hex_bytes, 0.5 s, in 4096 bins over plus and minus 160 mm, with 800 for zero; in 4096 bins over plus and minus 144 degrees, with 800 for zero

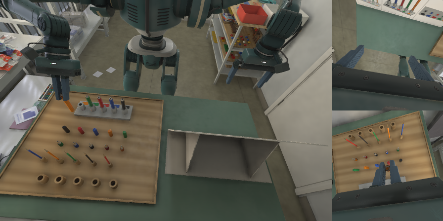R -309 416 343, -4 82 -56, -100 -1 6, 12. L 327 377 429, 0 100 0, -100 0 6, 110. Base. Camera 1420, 7 80 59, 100 -9 0

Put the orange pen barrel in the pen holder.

38D9297D5800800800FFF800800800800800800000800800800
